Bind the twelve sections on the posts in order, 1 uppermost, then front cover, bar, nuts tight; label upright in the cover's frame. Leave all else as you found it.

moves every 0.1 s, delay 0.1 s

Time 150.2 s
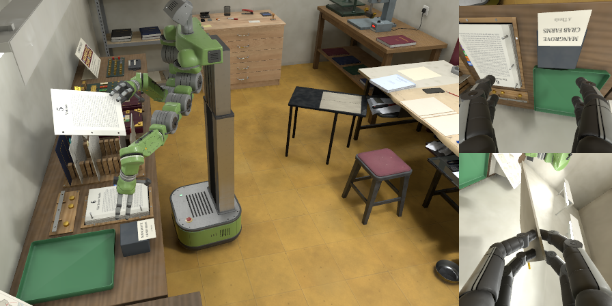C536 R372691611470490405558419490000t518496644i518509646m482508646r482495645e408745729 L391754514468594509518516403126t518574647i518426647m482426647r482574647e429704584

R526533477499505483500
R524540479498505484500e512503494 Le500500500
R521546482497505486500
R518550485496505488500
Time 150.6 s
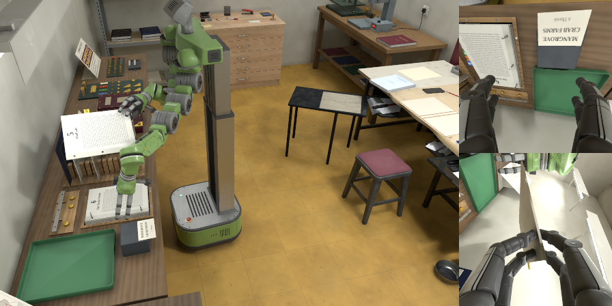C536 R382707600461498408535407487000t519496644i518509646m482508646r482495645e414745726 L391754514468594509518516403126t518574647i518426647m482426647r482574647e429704584

R514553488494504491500m500458465r500537473
R510553491493503494500
R508555493493503496500
R506555495493503498500
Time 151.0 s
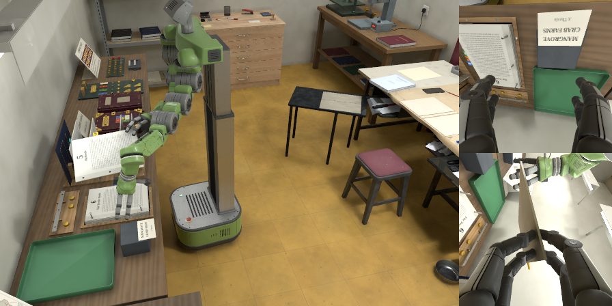C536 R387729595456497410522403492000t519496644i518509646m482508646r482495645e417753725 L391754514468594509518516403126t518574647i518426647m482426647r482574647e429704584

R504556497492503499500
R502556498492503500500
R501556499492503500500
R501556499492502501500
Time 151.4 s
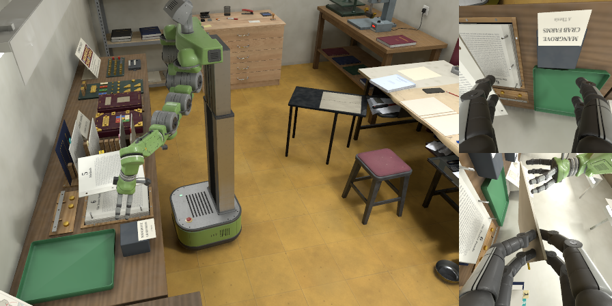C536 R388753593452489413520402501000t519496644i518509646m482508646r482495645e418764725 L391754514468594509518516403126t518574647i518426647m482426647r482574647e429704584

R502553499492502501500
R502549500493502501500t500523486i500458468r500537474
R502539500494502500500
R502530500495501500500
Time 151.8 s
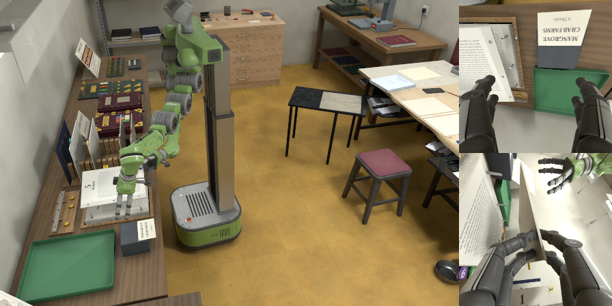C536 R388777592449480417521403510000t519496644i518509646m482508646r482494645e419768719 L391754514468594509518516403126t518574647i518426647m482426647r482574647e429704584

R501517501
R501507502498500501500
hold
Rm500457464
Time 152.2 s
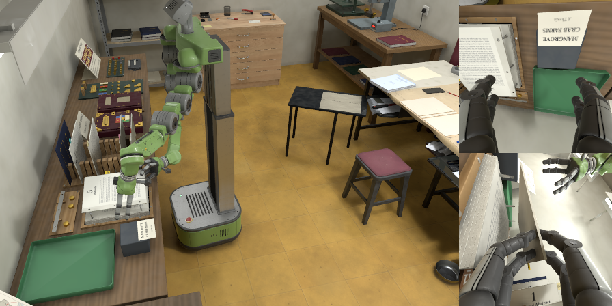C536 R389782592448478417521403513000t519496644i518509646m482508646r482495645e419766715 L391754514468594509518516403126t518574647i518426647m482426647r482574647e429704584

hold
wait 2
R500497502
hold
hold
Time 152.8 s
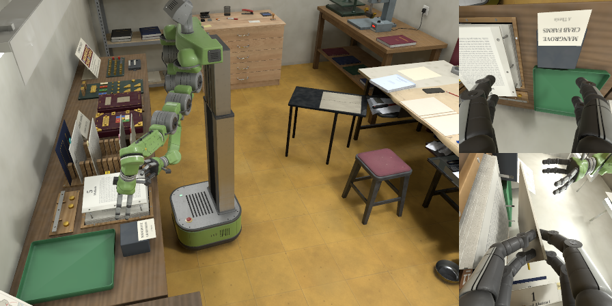C536 R389781592448478417521403513000t519496644i518509646m482508646r482495645e419766716 L391754514468594509518516403126t518574647i518426647m482426647r482574647e429704584

Ri500458467m500457463r500536475
hold
hold
R502503501500501501500
R503507500501501501500e501500495
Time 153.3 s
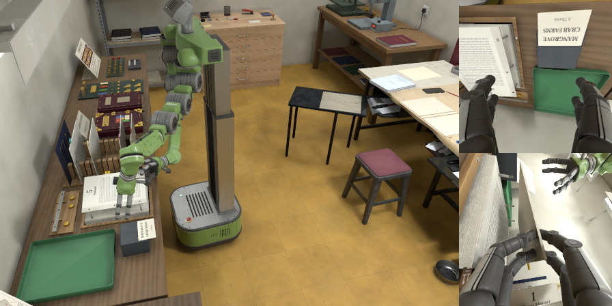C536 R389781592448478417521403513000t519496644i518509646m482508646r482494645e419766716 L391754514468594509518516403126t518574647i518426647m482426647r482574647e429704584

R502510501e501500494
R501510501501500501500e500497494
R501508502502500500500e501495494
R501507502503501499500t500522487
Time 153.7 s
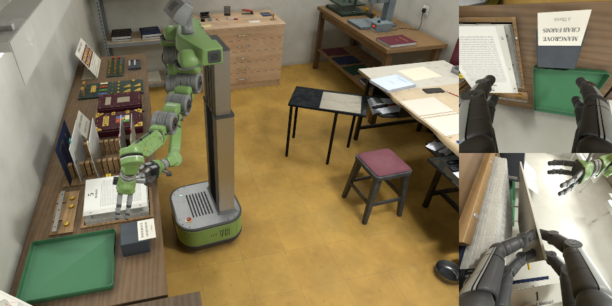C536 R389786591448481417521403509000t519496644i518509646m482508646r482494645e420766714 L391754514468594509518516403126t518574647i518426647m482426647r482574647e429704584

R500505501506501498500
R499498500509502496500
R500496502513502493500
R501495502515503492500
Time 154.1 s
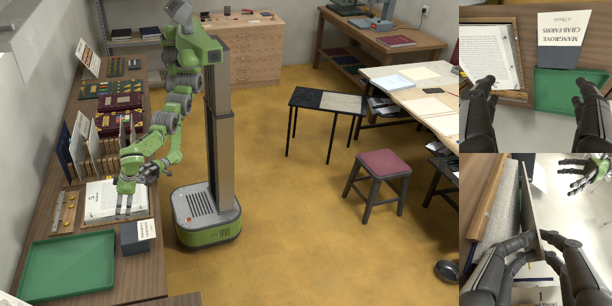C536 R389788591445495417514401496000t519495644i518508646m482507646r482494645e420767717 L391754514468594509518516403126t518574647i518426647m482426647r482574647e429704584

R502498502516503491500
R502501501516503490500
R501505501515503489500
R501508502513503489500
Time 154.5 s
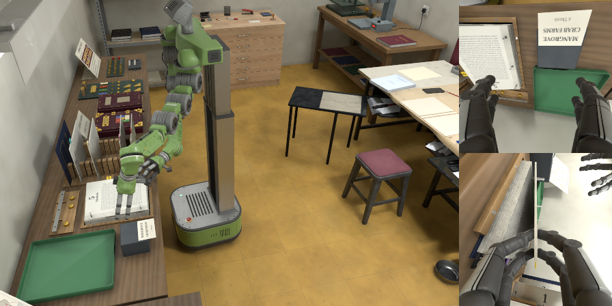C536 R389789591443518420502403477000t519494645i518507645m482506645r482493646e420766718 L391754514468594509518516403126t518574647i518426647m482426647r482574647e429704584

R500508502510503490500t500525485i500461470m500459465
R500506502507502493500
R500503502503501496500i500462471m500460466r500539472
R501501502501501498500
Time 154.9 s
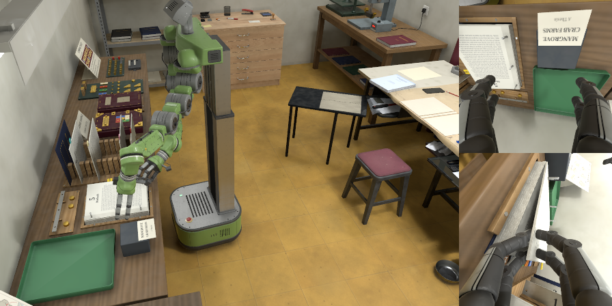C536 R389792591445535424489407465000t519493646i518506644m482505644r482492647e420763716 L391754514468594509518516403126t518574647i518426647m482426647r482574647e429704584

Rt500527483m500461467e500494496 Le500500499
hold
hold
R504498508501500500500t500521488i500470480m500468477r500532480
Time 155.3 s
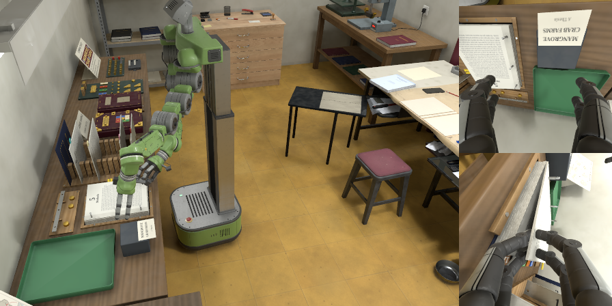C536 R389793591445536425488407465000t519493646i518506644m482505644r482492647e420762716 L391754514468594509518516403126t518574647i518426647m482426647r482574647e429704584

R509494514t500507497i500489495m500488494r500512495
R514487523500497501500t500499500i500501500m500501500r500499500
R520476533499494502500
R518457536498488504500t500499499i500502500m500502500r500499499
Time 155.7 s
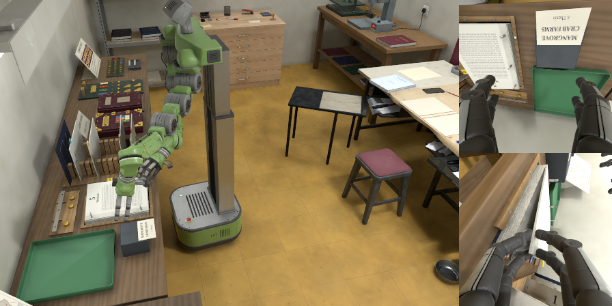C536 R392790596447536423490407464001t519490647i518507645m482507645r482490648e421764720 L391755513468594510518516403126t518574647i518426647m482426647r482574647e429705584

R511442531497483506500t500497499i500503500m500503500r500497499
R506436526497480507500t500495500i500505501m500505501r500495500e495501521 Le500494500
R504434524497479507500m500505501
R504434524497478507500i500504502
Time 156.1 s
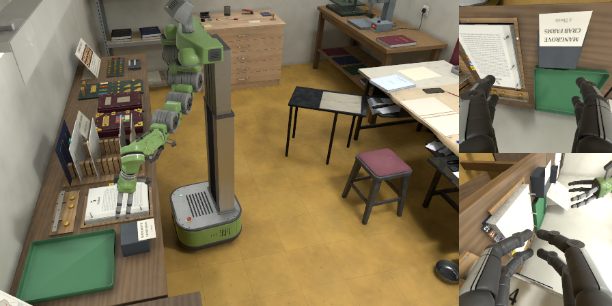C536 R398763610468529410508406467008t519487646i518511645m482511645r482487647e418767740 L391754515468594509518516403126t518574647i518426647m482426647r482574647e429703584

R504432527496478508500m500503501
R501432530497480510500i500502501
R496434533498481512500
R489436536499482515500
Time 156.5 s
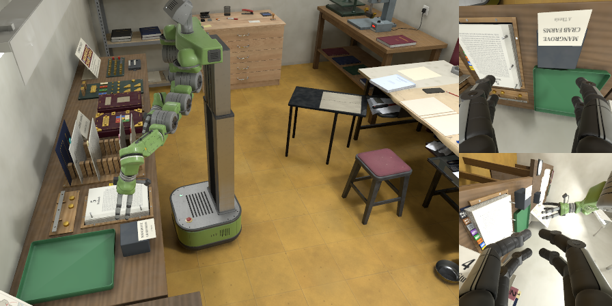C536 R399739619489524404526407474011t519486646i518513647m482513646r482486647e416764745 L391754514468594509518516403126t518574647i518426647m482426647r482574647e429703584

R483440537500484519500
R476445539501487522500
R469451541501490524500
R464458543501494526500
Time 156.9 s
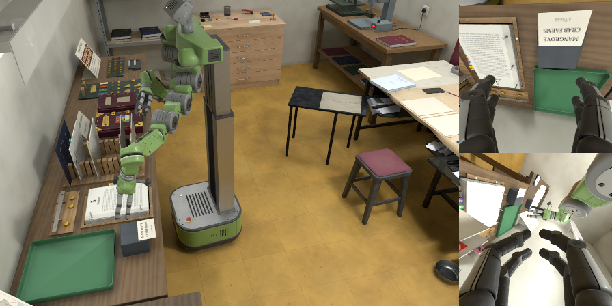C536 R390714637503524403559421482011t519486646i518514647m482514646r482486647e410756743 L391754514468594509518516403126t518574647i518426647m482426647r482574647e429703584

R461464543501497528500
R458470542502499528500
R457474540502500528500
R456478540502500528500
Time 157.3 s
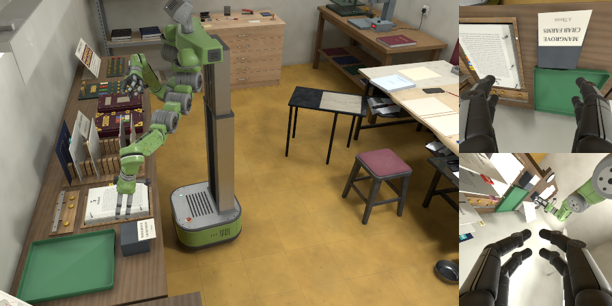C536 R375702652498526404582446483011t519486646i518514647m482514646r482486647e405752743 L391754515468594509518516403126t518574647i518426647m482426647r482574647e429703584

R458482541503500527500
R462492544505497526500
R467506546508494524500
R478526545513490519500
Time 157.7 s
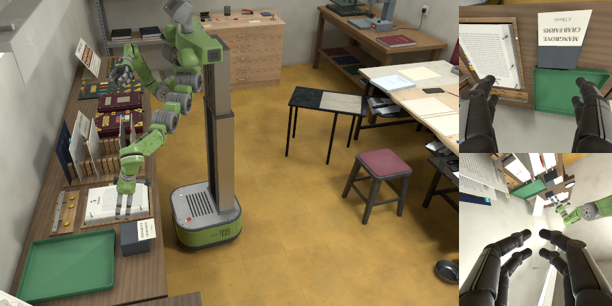C536 R359697669491529405597481485011t519486646i518514647m482514646r482486647e396747745 L391754514468594509518516403126t518574647i518426647m482426647r482574647e429703584

R488542543517486514500
R499554538520485509500
R506559533520485505500
R509563528520485502500
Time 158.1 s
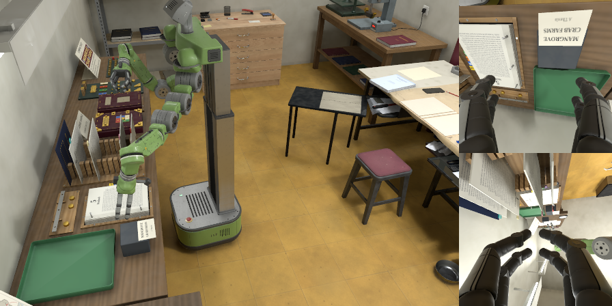C536 R355716685501550413600501502011t519486646i518514647m482514646r482486647e396747752 L391754515468594509518516403126t518574647i518426647m482426647r482574647e429703584

R508565525519486501500
R507561518515490501500
R505556511510494501500
R503545505505497500500e513517503
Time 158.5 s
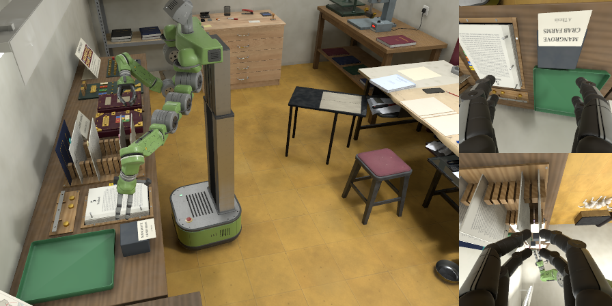C536 R359742694514568428598500519011t519486646i518514647m482514646r482486647e406748756 L391754515468594509518516403126t518574647i518426647m482426647r482574647e429703584

R502532501502498500500e511512502
R501517500e506506501
R501506501e502502500
Re500500500
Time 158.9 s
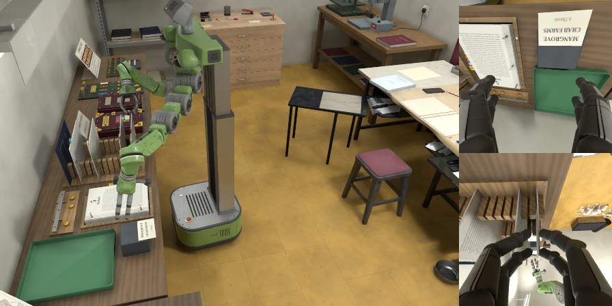C536 R360754694516570431598500522011t519486646i518514647m482514646r482486647e410753757 L391754515468594509518516403126t518574647i518426647m482426647r482574647e429704584

hold
R501499500
R504500492
R507501483
R510503476
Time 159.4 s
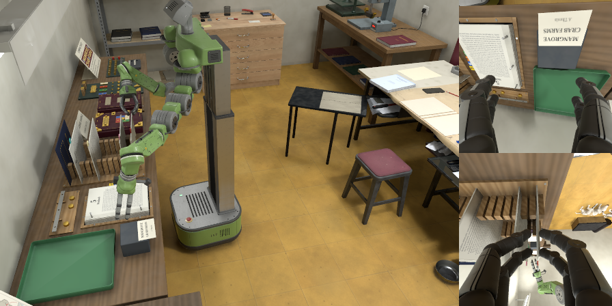C536 R360754692515570431598500522011t519486646i518514647m482514646r482486647e410755756 L391754515468594509518516403126t518574647i518426647m482426647r482574647e429704584

R510503474500501501500
R509503478
R508502483500500500500
R505500491
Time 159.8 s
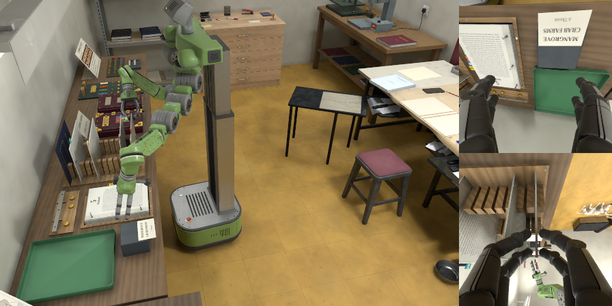C536 R364755682514571431598500521011t519486646i518514647m482514646r482486647e409757754 L391754514468594509518516403126t518574647i518426647m482426647r482574647e429704584

hold
hold
hold
hold
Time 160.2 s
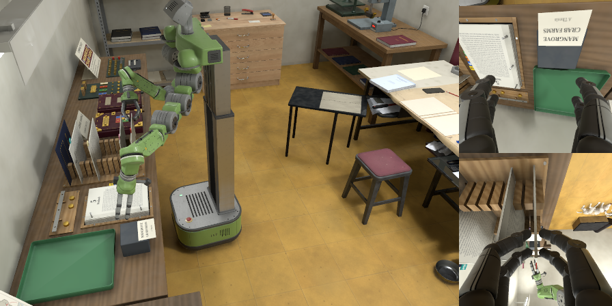C536 R365756680515571431598500521011t519486646i518514647m482514646r482486647e409758754 L391754515468594509518516403126t518574647i518426647m482426647r482574647e429704584

hold
R501501501
hold
hold
hold
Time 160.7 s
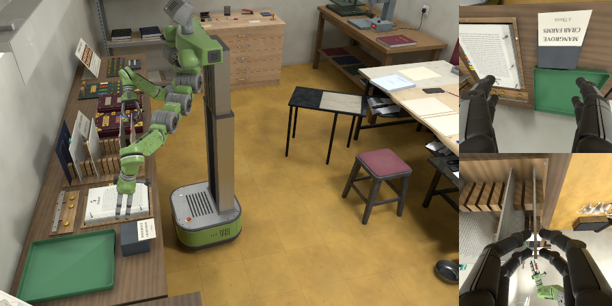C536 R365756680515571431598500521011t519486646i518514647m482514646r482486647e409758754 L391754515468594509518516403126t518574647i518426647m482426647r482574647e429704584

Rt500504501i500495500m500496501r500506500
hold
Rt500505500i500494500m500495500r500506500
Rt500506500i500494500m500494500r500506500
Rt500506499i500499499m500494499r500502499
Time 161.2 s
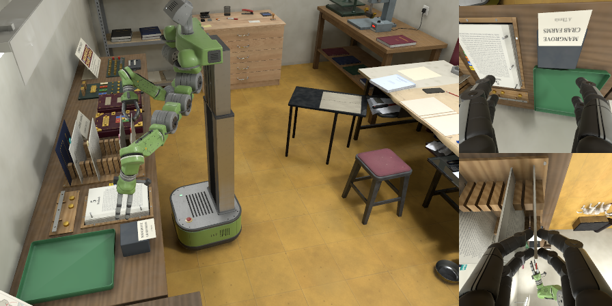C536 R365756680515571431598500521002t519491647i518509647m482510647r482491647e409758754 L391754515468594509518516403126t518574647i518426647m482426647r482574647e429704584

Rt500511494i500483491m500483492r500518491
R501494500498500500500t500522486i500467479m500468479r500533478
R502483497494500499500t500529479i500458468m500459467r500542467
R502471493489500498500m500460468
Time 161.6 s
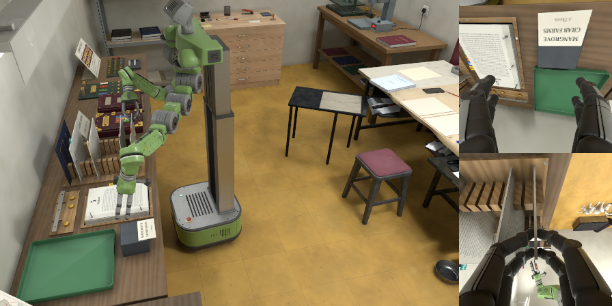C536 R365755679515570430598500521000t519494646i518507646m482507647r482493647e408758754 L391754514468594509518516403126t518574647i518426647m482426647r482574647e429704584

R503461490485500496500t499528481i500460470
R504454488482500496500t499527482e489501496 Le500498500
R505451487480500496500
R504450487479500495500
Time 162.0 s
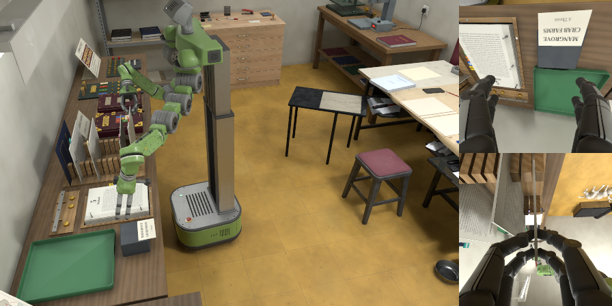C536 R366738674518553417598500521000t518494645i518507645m482507646r482494646e404757752 L391754515468594509518516403126t518574647i518426647m482426647r482574647e429703584

R504450487480500495500
R504450486480500495500
R505451486479500496500
R505450486479500496500
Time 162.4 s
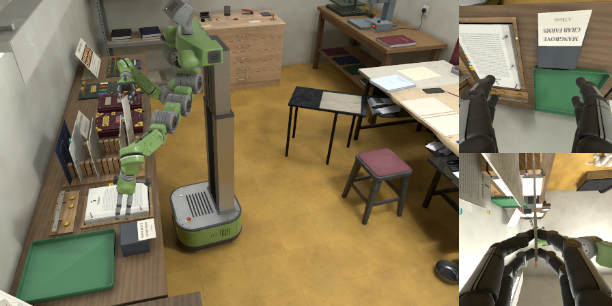C536 R367717667521527406598499521000t518494645i518507645m482507646r482494646e400757750 L391754515468594509518516403126t518574647i518426647m482426647r482574647e429703584

R505450487479501496500
R504451486479501495500
R504451486479500495500
R505452484480500494500
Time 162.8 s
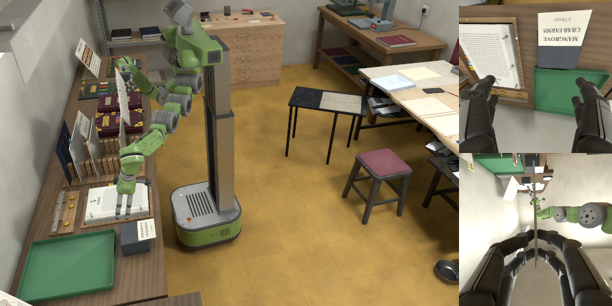C536 R369698661521503402598500521000t518494645i518507645m482507646r482494646e397757747 L391754514468594509518516403126t518574647i518426647m482426647r482574647e429703584

R506455481481502492500
R508464477484504489500
R509477474489505485500
R510490473494506483500
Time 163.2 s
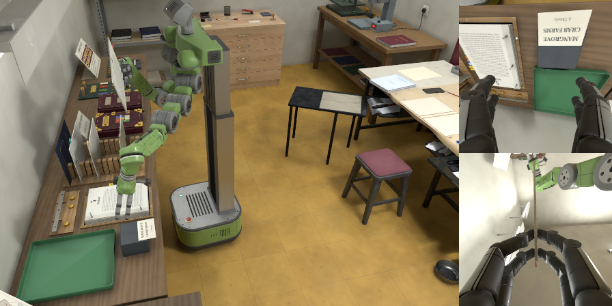C536 R371678651516474405598492519000t518494645i518507645m482507646r482494646e397756740 L391754514468594509518516403126t518574647i518426647m482426647r482574647e429703584

R510501474498506482500
R510508474501506481500
R510511474502506481500
R510511474503506481500
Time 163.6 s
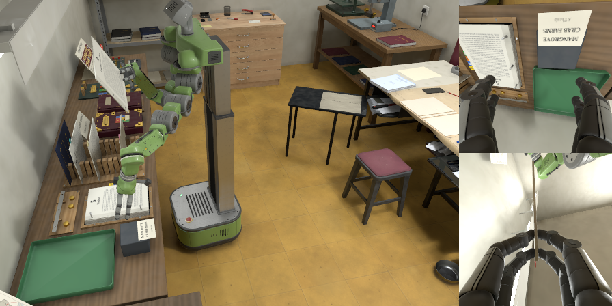C536 R374678639501471404594467511000t518494645i518507645m482507646r482494646e404756738 L391754514468594509518516403126t518574647i518426647m482426647r482574647e429703584

R509512474503506481500
R509512474503506481500t500526483i500460471m500459468
R510511474503506481500
R510510475503506482500
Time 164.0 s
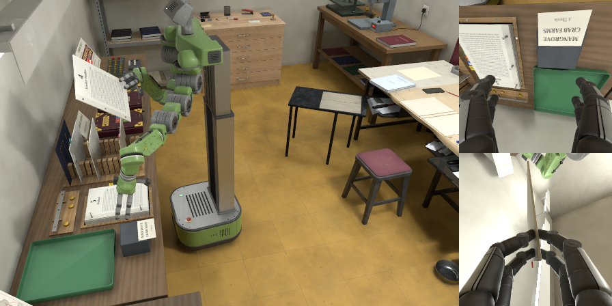C536 R377683628488476404584446503000t519495645i518508646m482507646r482494646e407754737 L391754514468594509518516403126t518574647i518426647m482426647r482574647e429703584

R510511475503506482500i500459469m500459466r500540469
R509513474503506481500
R510516474502506481500
R510521473501506481500
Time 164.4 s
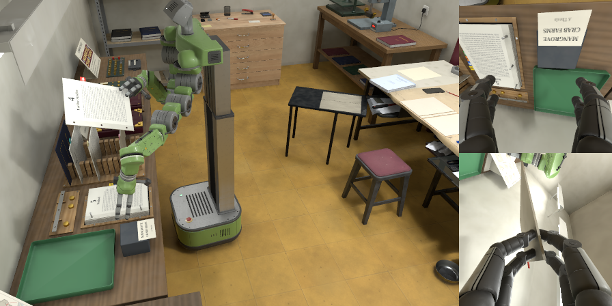C536 R380689615473487405564423492000t519495645i518508646m482508647r482494646e411749729 L391754514468594509518516403126t518574647i518426647m482426647r482574647e429703584

R510527473501506482500
R509534474500505483500
R509542476498505483500
R509548479497505485500
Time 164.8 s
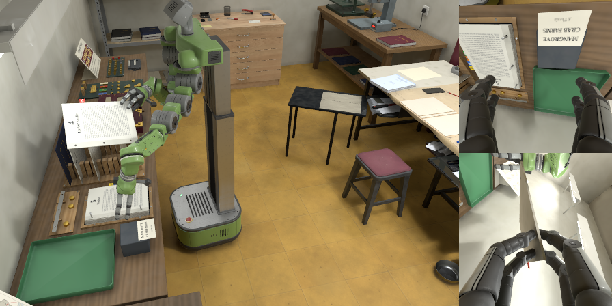C536 R383699605464496407544411487000t519495645i518508646m482508647r482494646e414749725 L391754514468594509518516403126t518574647i518426647m482426647r482574647e429703584

R508551482496505488500
R507553486494505492500
R506554490493504494500t500525484r500539470
R505554493493503496500
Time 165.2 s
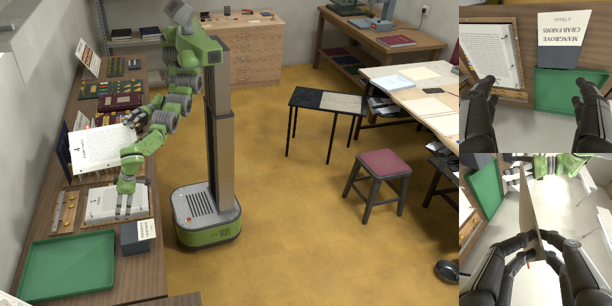C536 R386724596456498410524403490000t519495645i518508646m482508647r482494646e417757723 L391754514468594509518516403126t518574647i518426647m482426647r482574647e429703584

R504555495493503498500
R503556497493503499500
R502556498492503500500
R503556499492503501500
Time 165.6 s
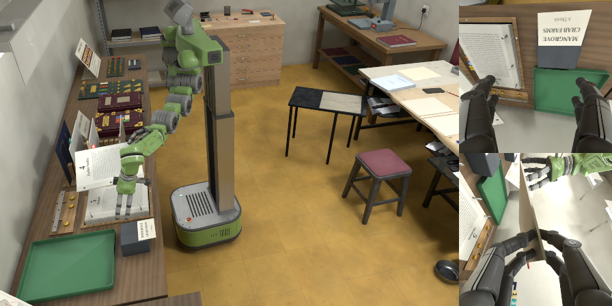C536 R387744593452493412520402497000t519495645i518508646m482508647r482494646e418764724 L391754514468594509518516403126t518574647i518426647m482426647r482574647e429703584

R503555499492502501500t500524485i500458468m500458465r500539471e502509494
R503553500492502501500
R503548500493502501500
R503538500494502501500
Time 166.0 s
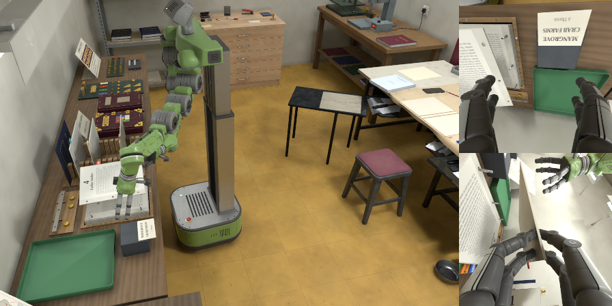C536 R388771592449483416521402507000t519495645i518508646m482508647r482494646e419770721 L391754514468594509518516403126t518574647i518426647m482426647r482574647e429703584

R502528500495501501500
R502517501496500500500
R501506502498500500500
hold
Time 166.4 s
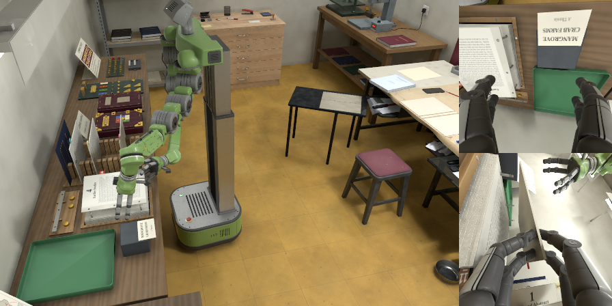C536 R389781592448478417522403512000t519495645i518508646m482508647r482494646e419768716 L391754514468594509518516403126t518574647i518426647m482426647r482574647e429703584

Rm500457464
hold
hold
hold
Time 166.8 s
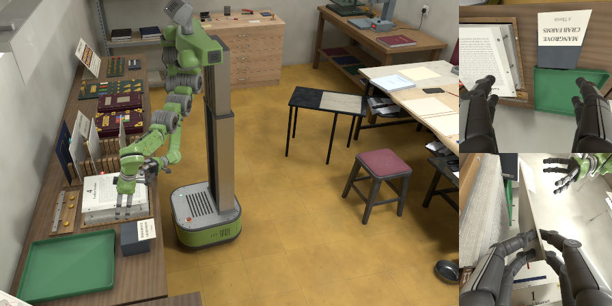C536 R388782592448478417521403512000t519495645i518508646m482508647r482494646e419768716 L391754514468594509518516403126t518574647i518426647m482426647r482574647e429703584

hold
R501497501
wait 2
R500498502499500501500
R500499502t500523486i500458467m500457463r500538472
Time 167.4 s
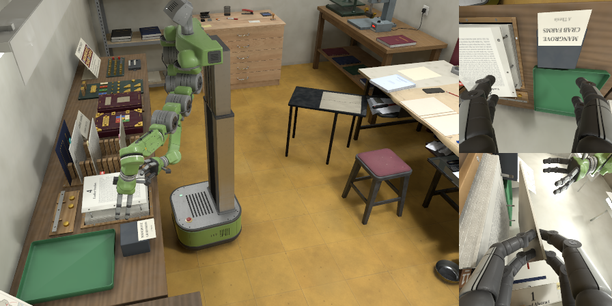C536 R389781591448478417521403512000t519495645i518508646m482508647r482494646e419768716 L391754514468594509518516403126t518574647i518426647m482426647r482574647e429703584

R502503502500501501500
R503507501501501500500
R503509501
R502510502
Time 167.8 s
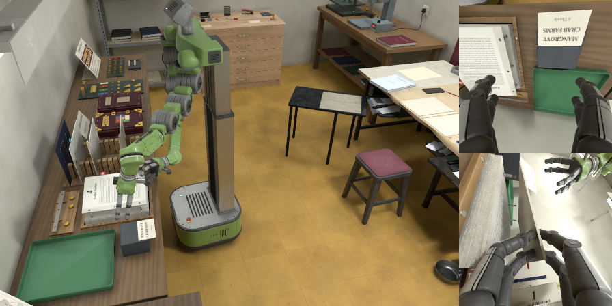C536 R389783591447479418521403511000t519495645i518508646m482508647r482494646e420767715 L391754514468594509518516403126t518574647i518426647m482426647r482574647e429703584

R501509502501500500500
R500508502503501499500
R499502501506501497500
R500498501510502496500
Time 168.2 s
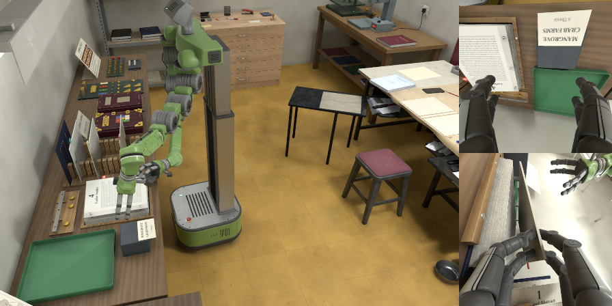C536 R389788591446482417520402508000t519495645i518508646m482508647r482494646e420767714 L391754514468594509518516403126t518574647i518426647m482426647r482574647e429703584

R500495502513502494500
R501494502515502492500t500523487m500457461
R502497501516503490500
R502501501516503489500
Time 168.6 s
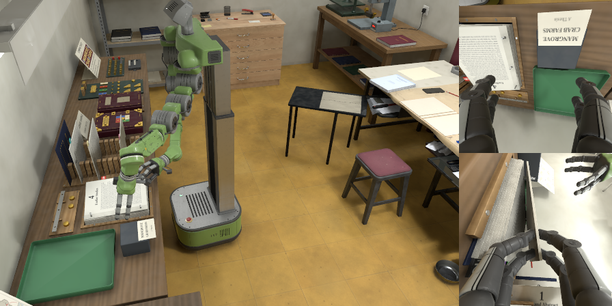C536 R389787591444502417511401490000t519495645i518508646m482507646r482494646e420768719 L391754514468594509518516403126t518574647i518426647m482426647r482574647e429703584

R501505502514503489500t500525485i500459469m500458463
R501506502512503489500
R501506502509503491500i500461470m500459465r500540470
R500505502507502493500
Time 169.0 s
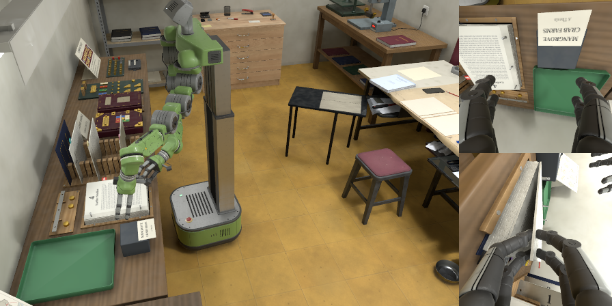C536 R389790591443527422495405471000t519493646i518506645m482506645r482493647e421765717 L391754514468594509518516403126t518574647i518426647m482426647r482574647e429703584

R500503502
R500501502502501498500t500527483i500462472m500460466r500541469
hold
hold
